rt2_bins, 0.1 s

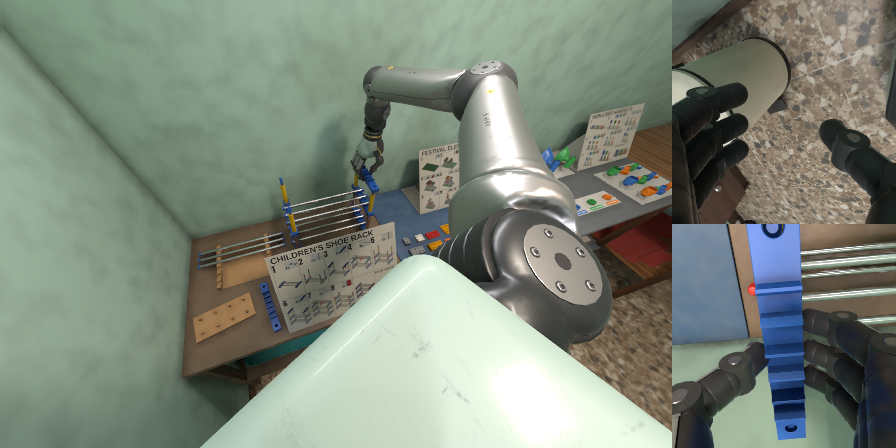R 540 -582 1074, 3 3 -100, 39 92 4, 20, tips 0 -19 144, 23 19 146, 0 19 146, -23 19 146. L -193 315 524, -32 25 -91, 50 -77 -39, 50, tips 0 34 145, 23 -33 147, 0 -33 147, -23 -33 147. Base. Head -41 52. Camera 109 -52 1616, 47 -41 -78, -66 -75 0

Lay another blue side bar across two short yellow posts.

0 128 128 123 128 128 128 245 128 128 128 128 128 128 128 128 128 128 128 128 128 128 128 128 128 128 154 128 128 128 128 128 128 128 128 128 128 128 128 128 128 128 128 128
